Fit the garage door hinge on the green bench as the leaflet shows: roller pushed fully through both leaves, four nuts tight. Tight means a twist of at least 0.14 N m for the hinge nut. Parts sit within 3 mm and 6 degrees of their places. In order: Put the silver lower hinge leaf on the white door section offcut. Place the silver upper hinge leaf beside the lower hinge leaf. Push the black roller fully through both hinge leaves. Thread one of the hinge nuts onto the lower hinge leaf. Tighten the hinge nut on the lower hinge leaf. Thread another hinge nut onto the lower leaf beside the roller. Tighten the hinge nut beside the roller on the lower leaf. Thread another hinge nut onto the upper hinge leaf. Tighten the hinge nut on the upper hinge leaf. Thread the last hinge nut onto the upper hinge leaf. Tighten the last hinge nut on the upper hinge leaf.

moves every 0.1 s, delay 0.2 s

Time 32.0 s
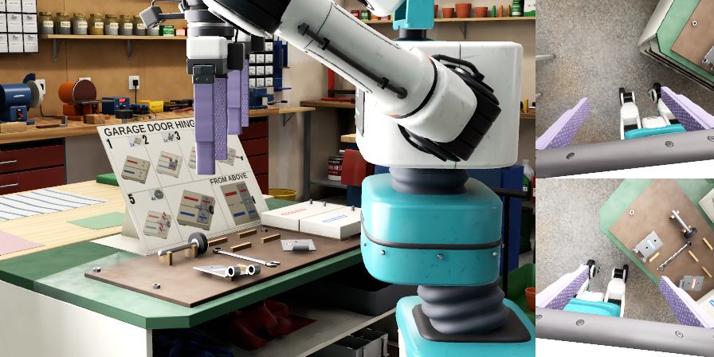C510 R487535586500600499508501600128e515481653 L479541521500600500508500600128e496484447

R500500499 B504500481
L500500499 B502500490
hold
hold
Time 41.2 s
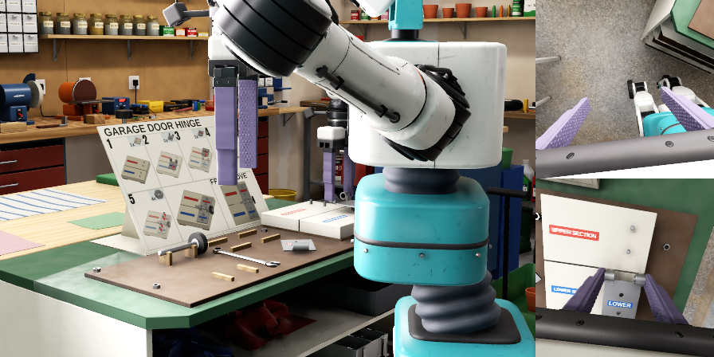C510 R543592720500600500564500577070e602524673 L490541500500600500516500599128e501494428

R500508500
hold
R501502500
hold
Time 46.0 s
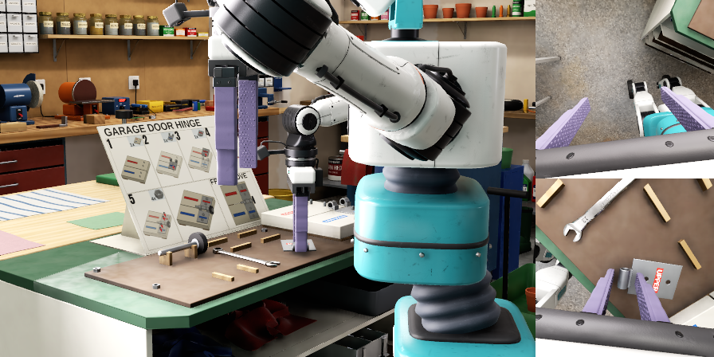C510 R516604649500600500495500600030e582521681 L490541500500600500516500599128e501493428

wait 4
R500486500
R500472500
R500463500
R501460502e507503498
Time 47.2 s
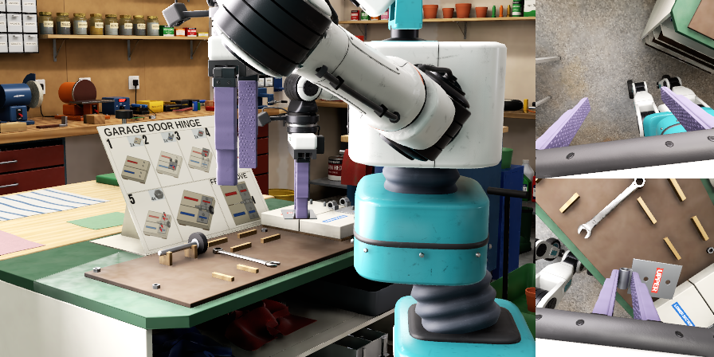C510 R518584652500600500491500600022e589522679 L490541500500600500516500599128e501493428

R519500552503483498500
R520500553503483498500e518504491
R519500553503482498500e516505492
R519499553503482498500e511502494
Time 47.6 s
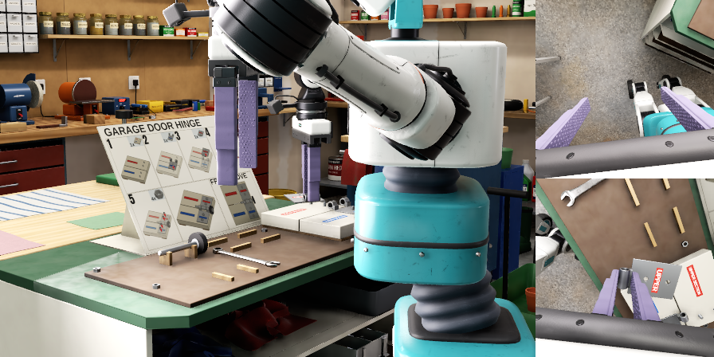C510 R524582670502600501471499596022e597523675 L490541500500600500516500599128e501493428

R519499554503483497500e505500497
R519500553502483497500
R518500552502482498500
R518500551503483498500
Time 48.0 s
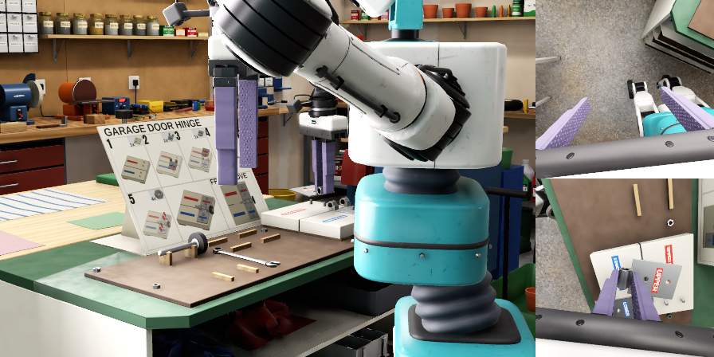C510 R534582696505600504444499583022e602524673 L490541500500600500516500599128e501493428

R515503543503486498500
R511507533502489498500e494502503
R506514522502493498500e496502502
R502518511502496499500
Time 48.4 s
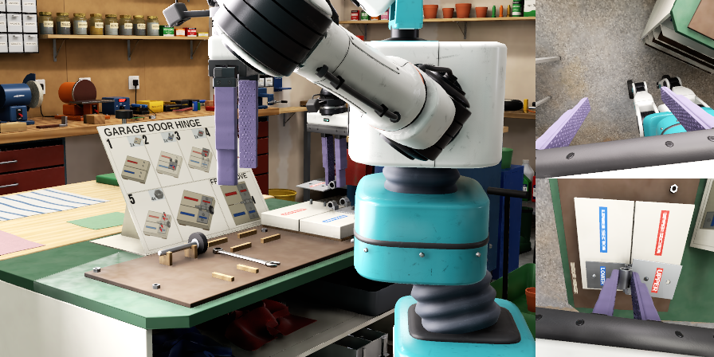C510 R541583714506600506428500569022e602522673 L490541500500600500516500599128e501493428

R501512505
R499503501
hold
hold
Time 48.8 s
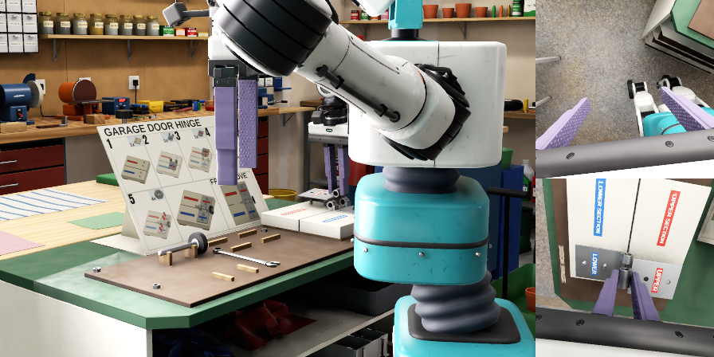C510 R543589721508599508423501564022e601523674 L490541500500600500516500599128e501493428

hold
hold
R500503500
R499506500
R498504499500500501500
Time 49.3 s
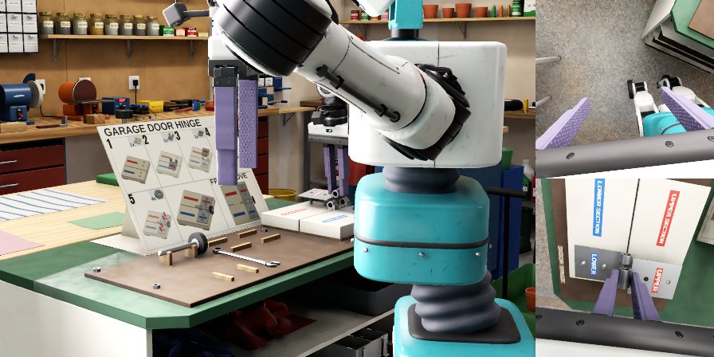C510 R543589721507599508423500564022e601523674 L490541500500600500516500599128e501493428

R498501498499500502500
R499500498498500503500
R500501500496500504500
R500502501495500505500
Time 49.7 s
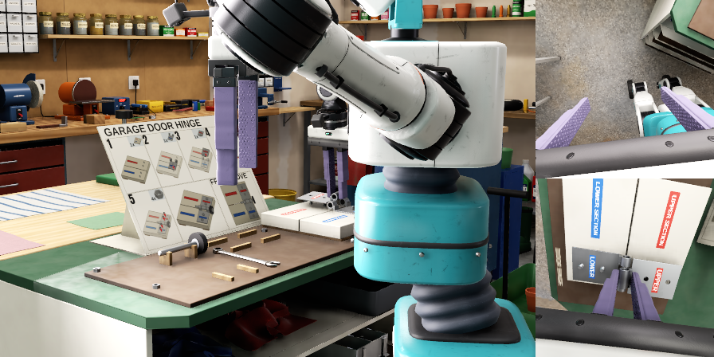C510 R542591720506600508423500564022e601523674 L490541500500600500516500599128e501493428

R501502501496500504500
R501501501498500502500
R501502501
R500504500
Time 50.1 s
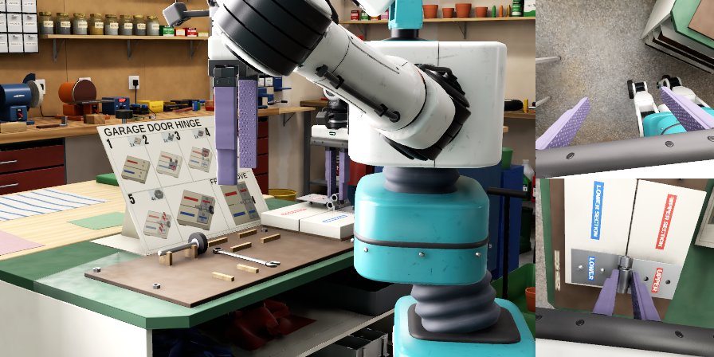C510 R542592720500600501423500564022e601524673 L490541500500600500516500599128e501493428

R500505500
R500507500
R500508500
hold
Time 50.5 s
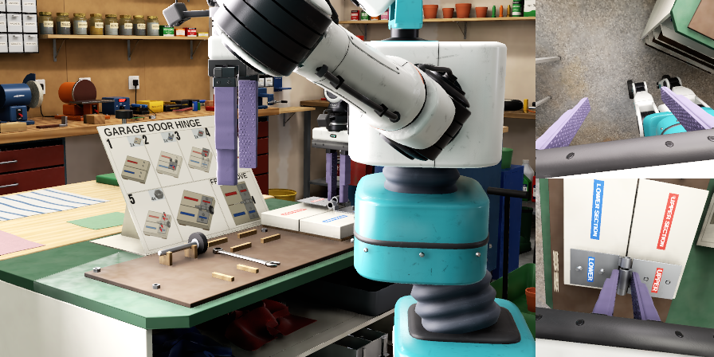C510 R542594720500600500423500564022e601524673 L490541500500600500516500599128e501493428

hold
hold
R500501500499500500512
hold
R500501500500500500500
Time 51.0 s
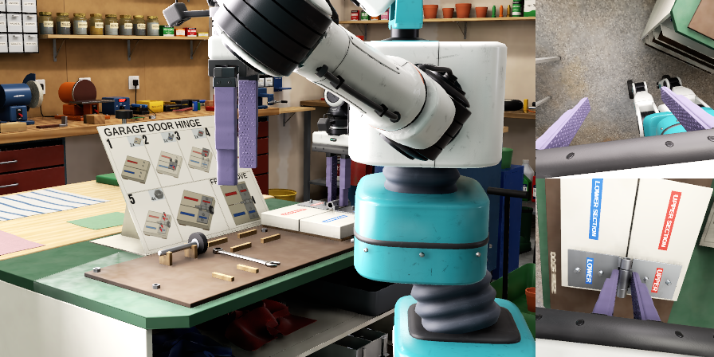C510 R542596720500600500423500564022e601524674 L490541500500600500516500599128e501493428

hold
hold
hold
R500492500
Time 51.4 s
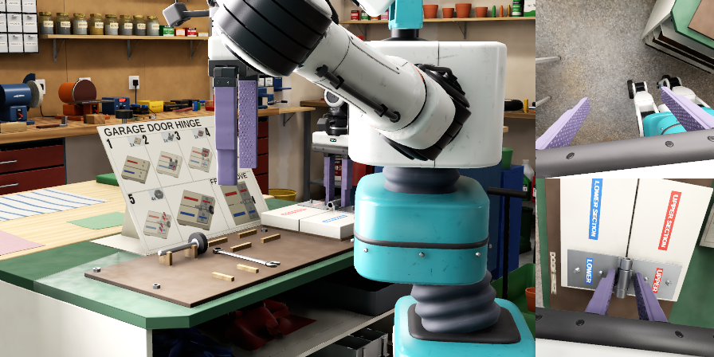C510 R542596720500600500423500564034e601524674 L490541500500600500516500599128e501493428

R500478500
R495469495
R486469486e496501502
R474478475500500500526e492502504
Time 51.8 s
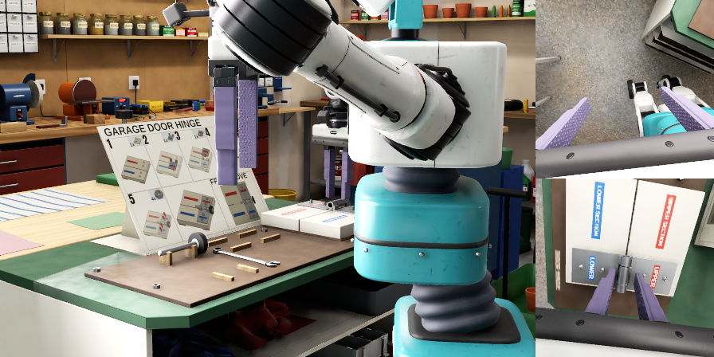C510 R542590720500600500423500564034e601523673 L490541500500600500516500599128e501493428

R462491464e486499507
R455498456e481497509
R453500454e474496511
R452500454e468495512
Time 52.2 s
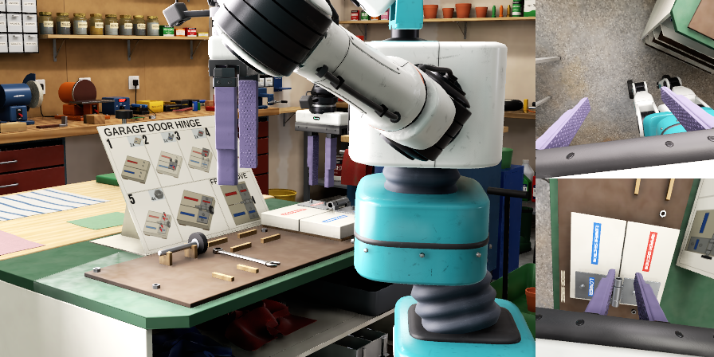C510 R529582707500600501423499564034e598523675 L490541500500600500516500599128e501493428

R453500454e465495511
R453500454
R453500454
R453500454
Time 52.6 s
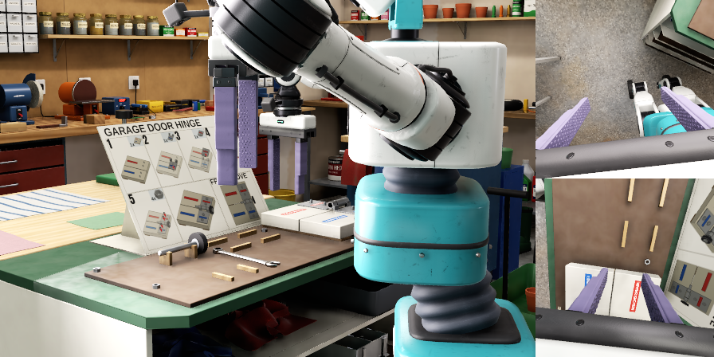C510 R508582687500600501423500564060e585521680 L490541500500600500516500599128e501493428

R453500455
R453500455
R453500455e445491493
R455500456e445492489
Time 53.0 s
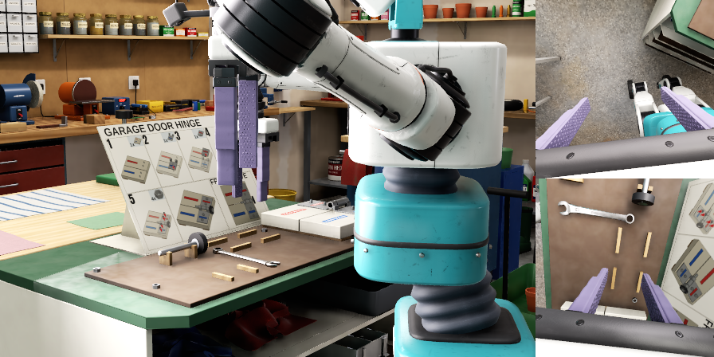C510 R484582664500600500423500564060e557518682 L490541500500600500516500599128e501493428

R457502459e450495486
R467509468
R479518481
R490518491
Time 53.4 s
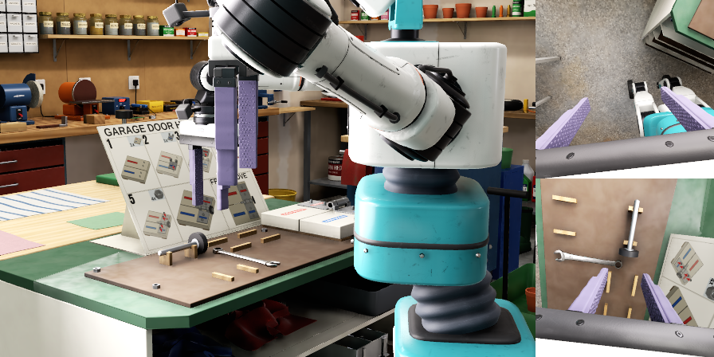C510 R467583648500600500423500564060e539516678 L490541500500600500516500599128e501493428

R497509497
hold
hold
hold
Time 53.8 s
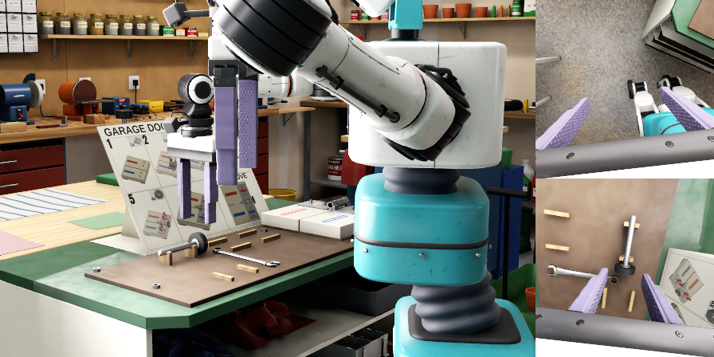C510 R463588644500600500423500564060e532517675 L490541500500600500516500599128e501493428

R500512501
R500524501
R500525501
R500520500
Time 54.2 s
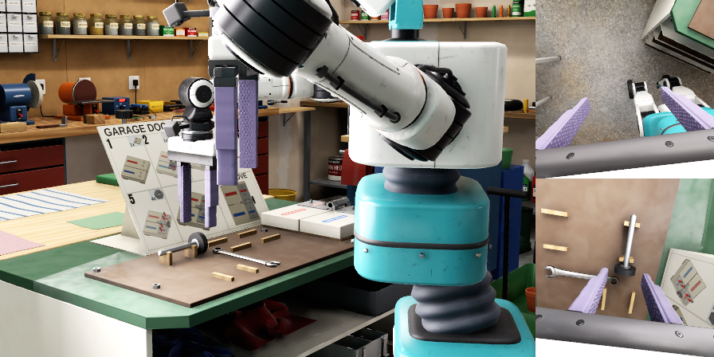C510 R464594644500600500423500564060e532519675 L490541500500600500516500599128e501494428

R499517500
R499515500
R500509500
hold
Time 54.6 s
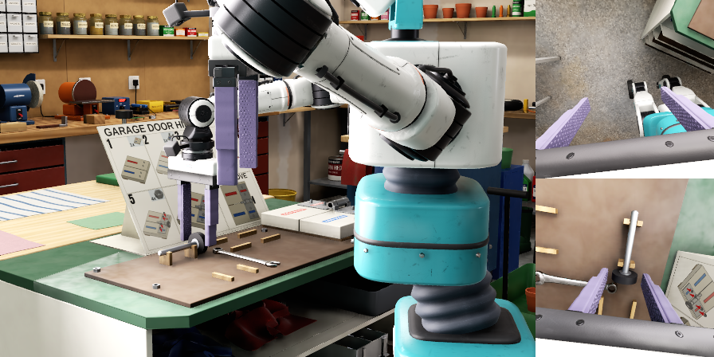C510 R463601644500600500423500564060e531522675 L490541500500600500516500599128e501493428

hold
R500500500500500500460
R500500500500500500460
R500500500500500500460
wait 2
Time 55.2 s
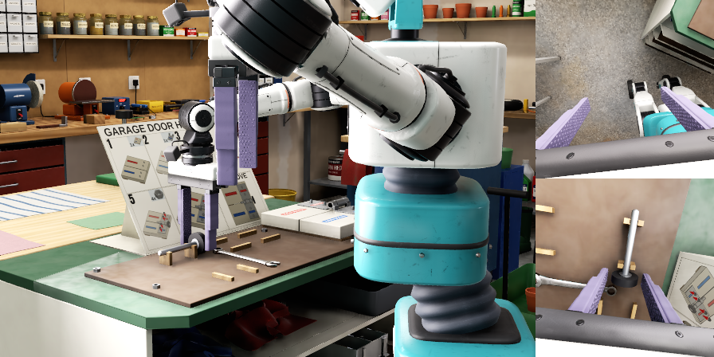C510 R463602644500600500423500564060e531522675 L490541500500600500516500599128e501493428

R500500500500500500460
R500500500500500500490
R500500500500500500490
R500500500500500500490
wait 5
R500485500
R500470501
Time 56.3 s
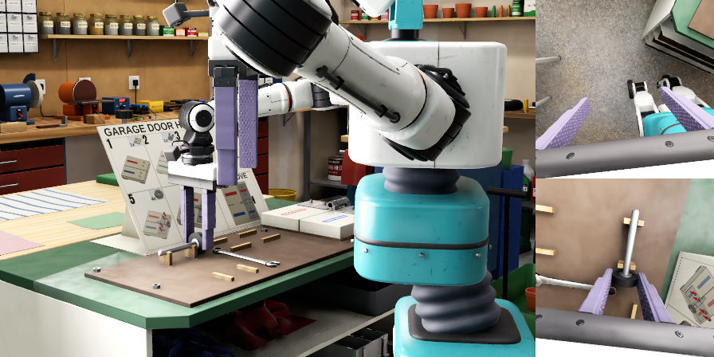C510 R463602644500600500423500564044e531522675 L490541500500600500516500599128e501493428

R501461501
R505460504e505486502
R515469515e518487507
R527481527
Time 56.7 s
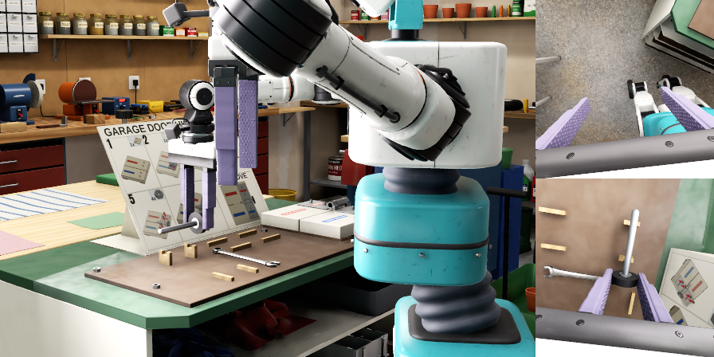C510 R464589645499600500423499564044e532519675 L490541500500600500516500599128e501493428

R537491537
R542497543
R544500545
R544501545
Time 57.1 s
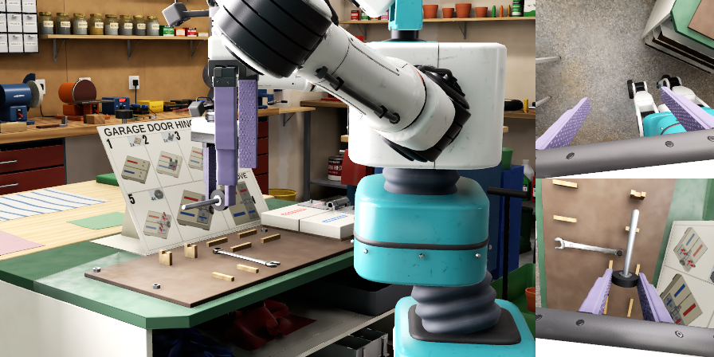C510 R479582660499600500423499564044e552517681 L490541500500600500516500599128e501494428

R544500544
R544500545
R544500545
R545500545
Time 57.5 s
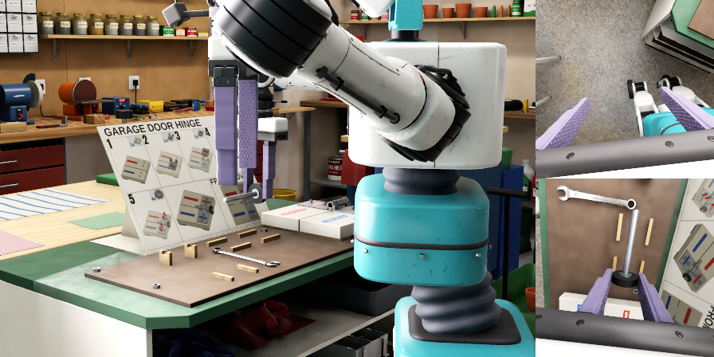C510 R496582678499600500423500563044e569519682 L490541500500600500516500599128e501494428

R545500545
R544500545e529506490
R544500545e525506491
R544500545e520504492
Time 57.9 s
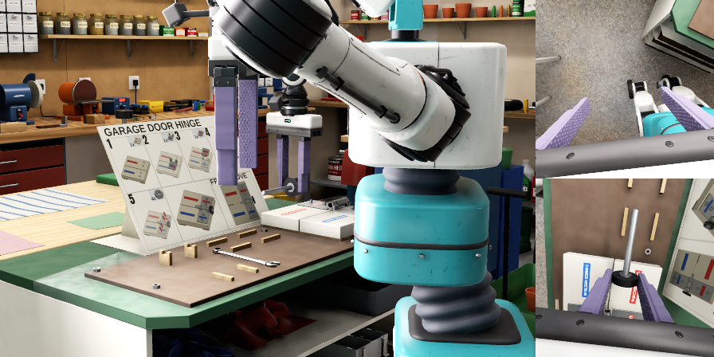C510 R519582701499600499423500564044e591522678 L490541500500600500516500599128e501494428

R544500545e516503493
R544500545e511502495
R544499545e505500498
R544499545e501498500
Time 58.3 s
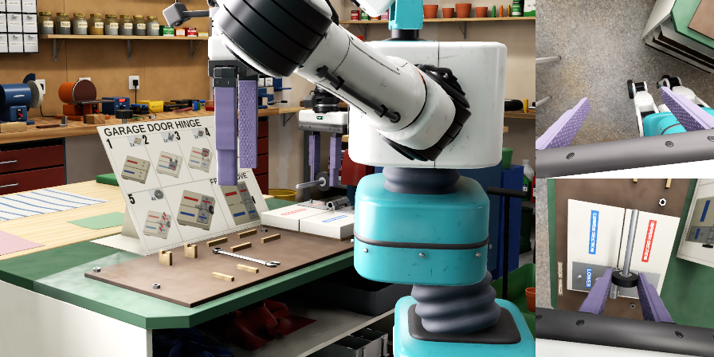C510 R539582721499600499423500564044e598523675 L490541500500600500516500599128e501494428

R543500545e496497502
R542501544e489497506
R535504537e486497507
R526509528e486499506
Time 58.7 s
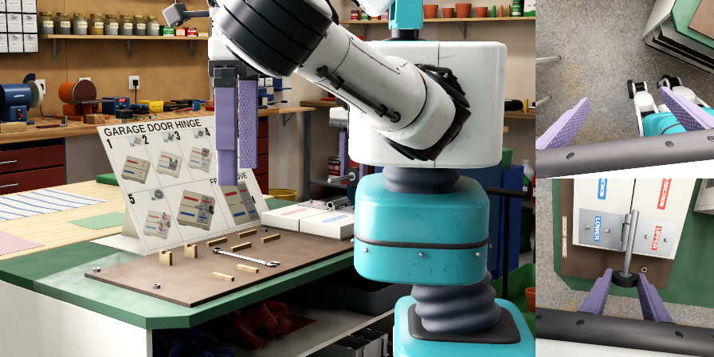C510 R556582738499600499423500564044e598523675 L490541500500600500516500599128e501493428

R516518519
R508525511501500499500
R503527505
R500524502
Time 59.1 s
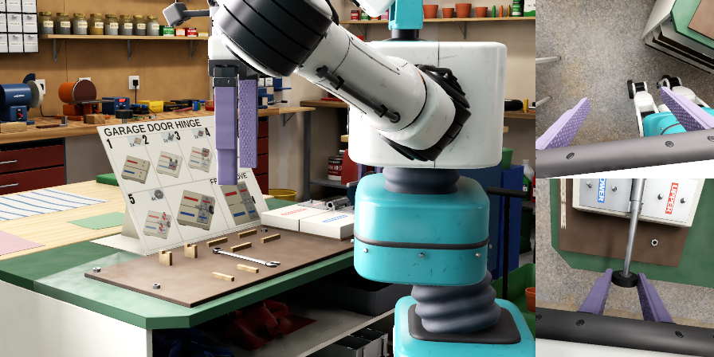C510 R567590749500600499423500564044e591522678 L490541500500600500516500599128e501494428

R499514500
R499504500
hold
hold
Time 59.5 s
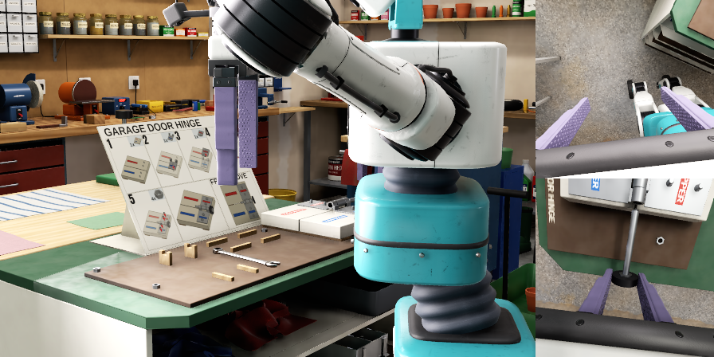C510 R567597749500600500423500564044e590523678 L490541500500600500516500599128e501494428

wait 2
R497499497
R495499494
R494499492
R494500492
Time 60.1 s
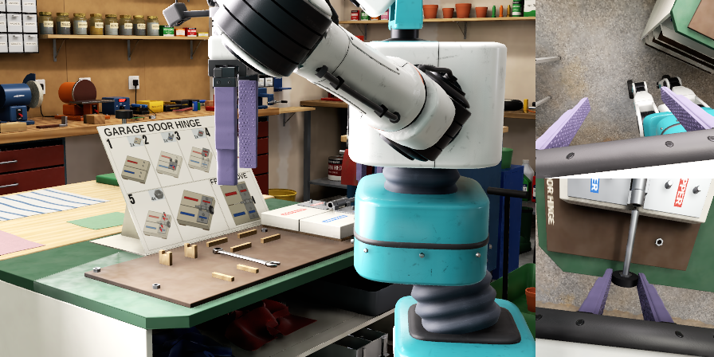C510 R566597748500600500423500564044e591523678 L490541500500600500516500599128e501493428

R494500491
R494500492
R494500492
R493500491
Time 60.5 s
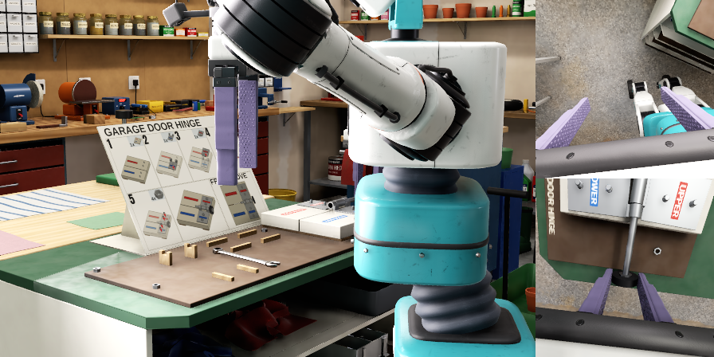C510 R563597745500600500423500564044e594523677 L490541500500600500516500599128e501493428

R491500489
R490500488
R490500488
R490500487
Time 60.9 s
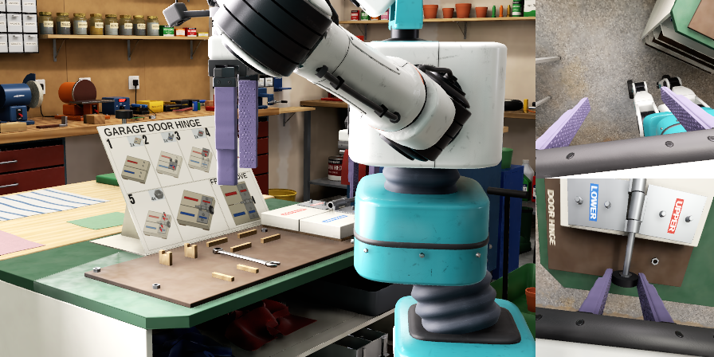C510 R559597740500600500423500564044e597523675 L490541500500600500516500599128e501493428

R490500487
R490500488
R490500488
R491500489
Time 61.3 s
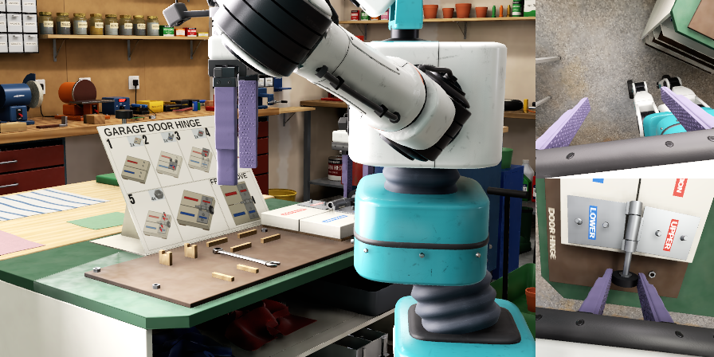C510 R555597735500600500423500564044e599523675 L490541500500600500516500599128e501493428

R492500491
R494500492e501505499
R496500495e501505499
Re500501500
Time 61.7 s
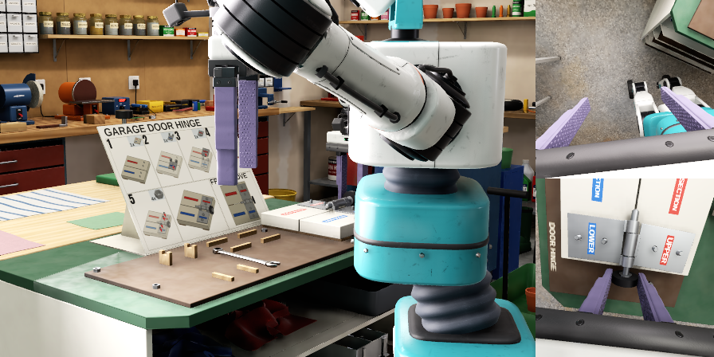C510 R552597731500600500423500564044e600523674 L490541500500600500516500599128e501493428

hold
hold
R500500500500500500512
hold
hold
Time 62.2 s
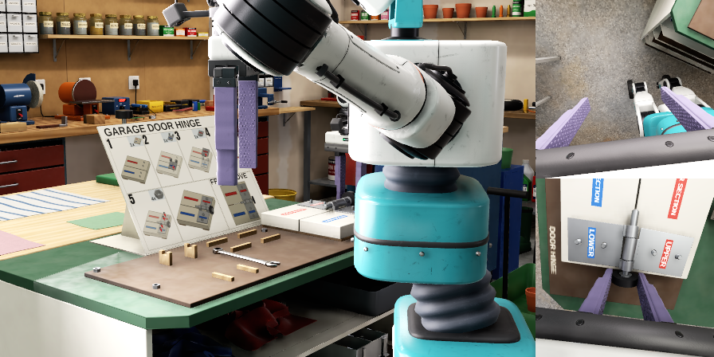C510 R551597730500600500423500564044e600524674 L490541500500600500516500599128e501493428

hold
R500498500
R501486500
R500473501500499500500
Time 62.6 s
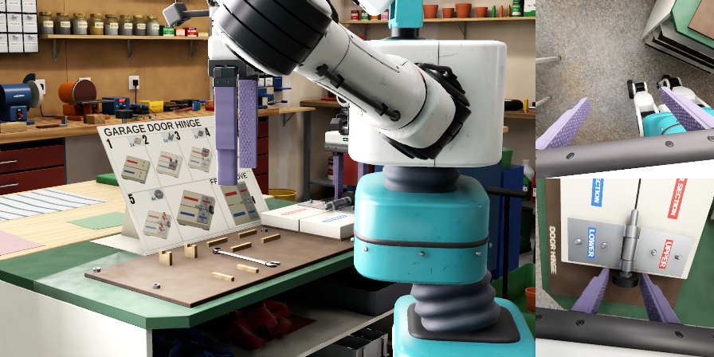C510 R551597730500600500423500564056e600524674 L490541500500600500516500599128e501493428

R499468504500492500500
R496470509500484500464
R493481515500472500500
R491494521500461499500
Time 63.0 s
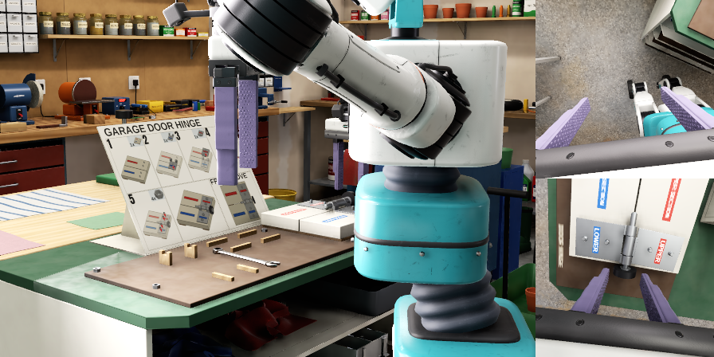C510 R551587731500600500420500560056e600523674 L490541500500600500516500599128e501493428

R490500524500456499500
R489503523501457500500
R491514518501466501500
R495525513501476500500
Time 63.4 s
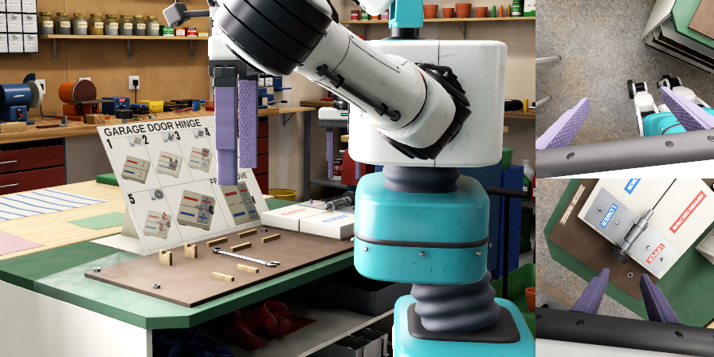C510 R547582739500600499400500510056e590521678 L490541500500600500516500599128e501493428

R498530507501487500500
R499528502
R500516501
R500505500
